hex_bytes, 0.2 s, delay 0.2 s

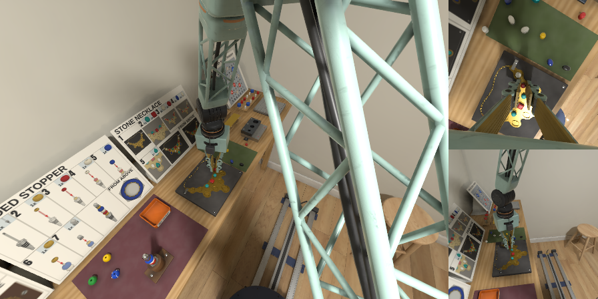R -44 684 488, -1 100 1, 98 1 -19, 15. Camera 729, 0 75 66, 100 0 0

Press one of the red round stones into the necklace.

7FF8007F1800800800D50
